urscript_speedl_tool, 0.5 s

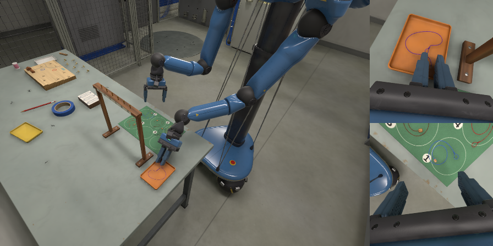R -127 691 855, -10 98 -18, -95 -15 -26, 94. L -61 746 480, -40 65 -65, -85 0 53, 16. Camera 771, 5 71 70, 100 -7 0

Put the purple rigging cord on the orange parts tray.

speedl(in_tool([0.000, 0.000, 0.000, 0.00, 0.00, 0.00]), a=5) # right
rq_move(0) # right
speedl(in_tool([0.019, 0.000, -0.035, 0.00, 0.00, 0.00]), a=5) # left
rq_move(188) # left
